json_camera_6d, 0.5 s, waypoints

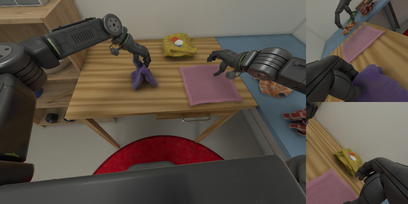R 257 -151 511, -11 23 97, -27 -94 19, 55, tips 13 5 104, 17 73 105, 4 73 105, -10 73 102, -23 74 92. L -47 -169 562, 4 54 84, -99 12 -2, 6, tips 14 -32 103, 17 -52 106, 4 -50 106, -11 -45 103, -23 -45 92. Base. Head -6 57. Camera 1261, 0 -54 -84
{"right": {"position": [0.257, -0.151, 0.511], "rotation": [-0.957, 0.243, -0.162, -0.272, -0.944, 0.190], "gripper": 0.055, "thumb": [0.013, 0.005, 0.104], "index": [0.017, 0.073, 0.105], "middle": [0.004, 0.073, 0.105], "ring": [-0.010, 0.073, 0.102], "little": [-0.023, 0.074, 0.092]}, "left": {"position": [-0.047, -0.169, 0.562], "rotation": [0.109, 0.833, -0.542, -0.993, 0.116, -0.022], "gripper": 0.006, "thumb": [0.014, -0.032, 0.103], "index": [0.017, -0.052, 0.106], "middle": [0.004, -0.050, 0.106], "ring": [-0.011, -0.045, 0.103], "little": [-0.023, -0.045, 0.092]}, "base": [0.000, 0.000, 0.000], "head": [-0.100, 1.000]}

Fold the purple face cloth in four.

{"right": {"position": [0.257, -0.151, 0.511], "rotation": [-0.957, 0.243, -0.162, -0.271, -0.944, 0.190], "gripper": 0.055, "thumb": [0.013, 0.005, 0.104], "index": [0.017, 0.073, 0.105], "middle": [0.004, 0.073, 0.105], "ring": [-0.010, 0.073, 0.102], "little": [-0.023, 0.075, 0.092]}, "left": {"position": [-0.042, -0.186, 0.542], "rotation": [0.261, 0.813, -0.521, -0.962, 0.265, -0.068], "gripper": 0.000, "thumb": [0.015, -0.051, 0.095], "index": [0.017, -0.037, 0.100], "middle": [0.004, -0.042, 0.102], "ring": [-0.011, -0.044, 0.102], "little": [-0.023, -0.046, 0.092]}, "base": [0.000, 0.000, 0.000], "head": [-0.100, 0.998]}
